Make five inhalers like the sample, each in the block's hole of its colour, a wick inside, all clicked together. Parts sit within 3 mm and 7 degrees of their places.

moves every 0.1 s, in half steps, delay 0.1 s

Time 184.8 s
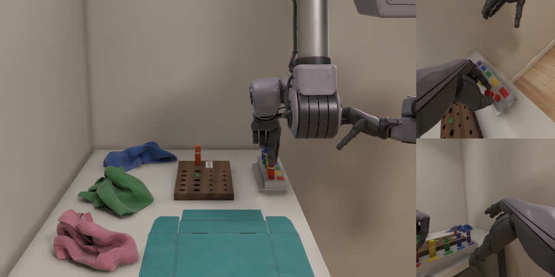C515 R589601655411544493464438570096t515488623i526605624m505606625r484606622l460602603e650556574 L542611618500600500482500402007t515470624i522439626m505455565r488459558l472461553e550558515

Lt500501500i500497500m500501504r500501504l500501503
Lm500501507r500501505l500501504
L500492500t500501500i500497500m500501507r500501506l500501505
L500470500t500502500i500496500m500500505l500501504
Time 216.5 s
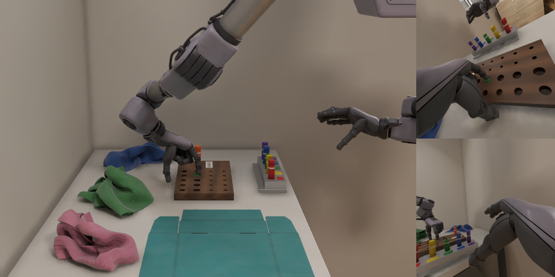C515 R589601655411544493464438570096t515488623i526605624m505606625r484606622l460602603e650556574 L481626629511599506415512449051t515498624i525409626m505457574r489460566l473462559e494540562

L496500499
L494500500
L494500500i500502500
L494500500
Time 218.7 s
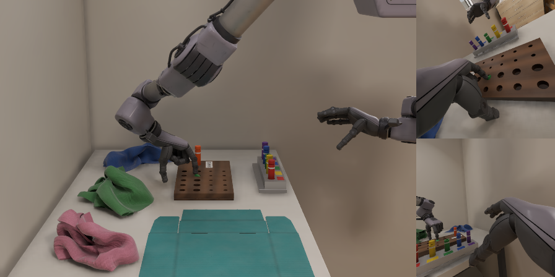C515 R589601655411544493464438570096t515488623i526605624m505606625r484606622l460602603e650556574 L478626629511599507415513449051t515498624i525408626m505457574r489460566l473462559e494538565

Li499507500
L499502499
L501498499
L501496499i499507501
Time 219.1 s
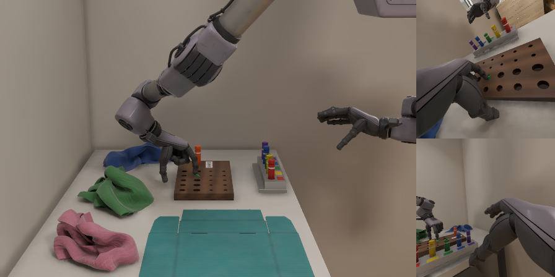C515 R589601655411544493464438570096t515488623i526605624m505606625r484606622l460602603e650556574 L478625629511599507415513449051t515498624i525408625m505457574r489460566l473462559e494538565

L504496499
L507498498
L510500501i500502500
L510502501i500496500
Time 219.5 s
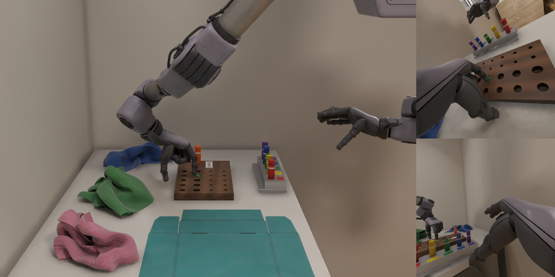C515 R588601655411544493464438570096t515488623i526605624m505606625r484606622l460602603e650556574 L479625629511599506415512449047t515498624i524415626m505457574r489460566l473462559e494539562

L506504500i501495499
L503506500i501493499
L504508501i501493499
L503508500i501492500
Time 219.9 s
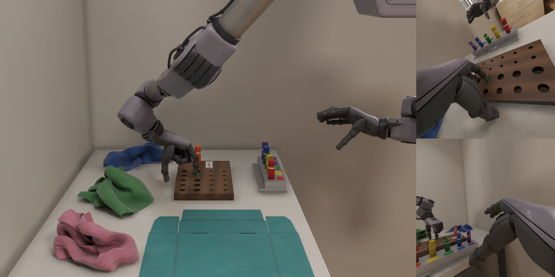C515 R588601655411544493464438570096t515488623i526605624m505606625r484606622l460602603e650556574 L480625629511599506415512449048t515498624i524414626m505457574r489460566l473462559e494539562

L503510500i501491500
hold
L504510501i501492499
Li501492499
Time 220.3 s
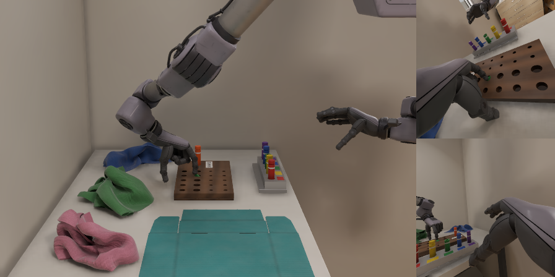C515 R588601655411544493464438570096t515488623i526605624m505606625r484606622l460602603e650556574 L479625629511599507415513450049t515498624i524411626m505457574r489460566l473462559e494539563

L503508503i501492499
hold
hold
hold
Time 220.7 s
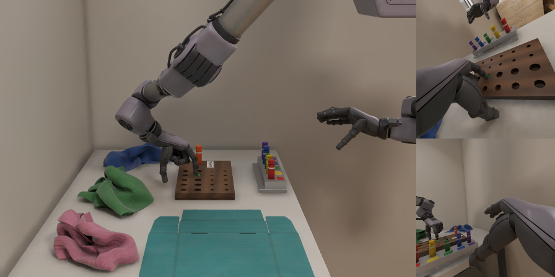C515 R588601655411544493464438570096t515488623i526605624m505606625r484606622l460602603e650556574 L479626629511599507415513449052t515498624i525406625m505457574r489460566l473462559e494539564

hold
Li500499500
hold
Li500501500
Li500502501
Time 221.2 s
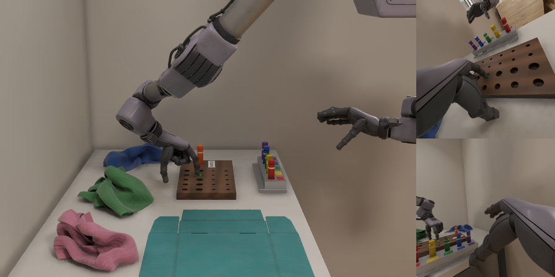C515 R588601655411544493464438570096t515488623i526605624m505606625r484606622l460602603e650556574 L479626629511599507415513449053t515498624i525404625m505457574r489460566l473462559e494539564

L501500499i500502501
L500492500i500502501
L500486500i500502500
L499480501i500502500
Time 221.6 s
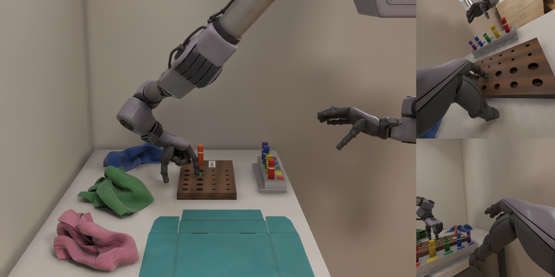C515 R589601655411544493464438570096t515488623i526605624m505606625r484606622l460602603e650556574 L479626629511599506415512449051t515498624i525407626m505457574r489460566l473462559e494539563

L500480500
L500480500
L500488500
hold
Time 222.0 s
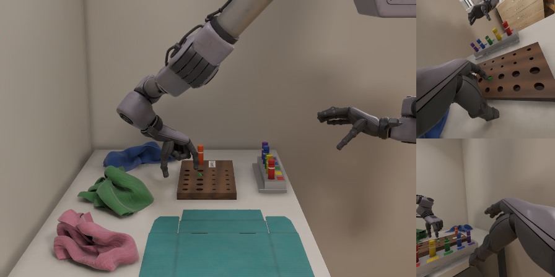C515 R589601655411544493464438570096t515488623i526605624m505606625r484606622l460602603e650556574 L479621629510599506415512449050t515498624i525409626m505457574r489460566l473462559e492538559

hold
Rt501501500i500501500
Rt524515503i501509496m500505499r500501500
Rt552545494i502520490m500517497r499510497l499503498
Rt556573475i504535476m500530490r498521491l499506496
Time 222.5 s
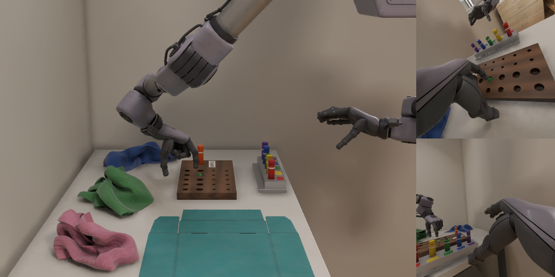C515 R589601655411544493464438570096t522492624i526607624m505608625r484607622l460602603e650556574 L479621629511599506415512449050t515498624i525409626m505457574r489460566l473462559e492538558

Rt527587457i504531475m500536481r497525486l497513489
Rt492571459i502516484m500527482r497525482l496519482
Ri501505494l497514487
Rt486514493i500500499m500503497r500504496l499505495
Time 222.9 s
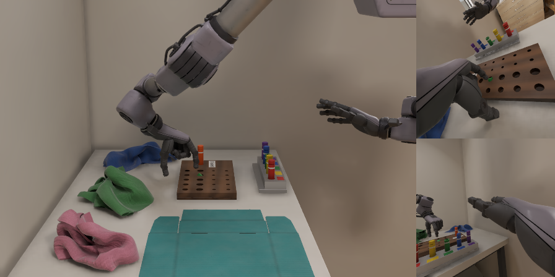C515 R589601655411544493464438570044t575586584i530642599m505648608r481635607l458614595e650556574 L479621629511599506415512449050t515498624i525409626m505457574r489460566l473462559e492538558

Rt492502502i499495506m500487510r501495504l500502498
Rt492493510i498484515m500434521r503467518l503487510
Rt486486515i497478518m500397489r508417507l511447514
Rt478482514i497476515m500414451r508405464l516421486
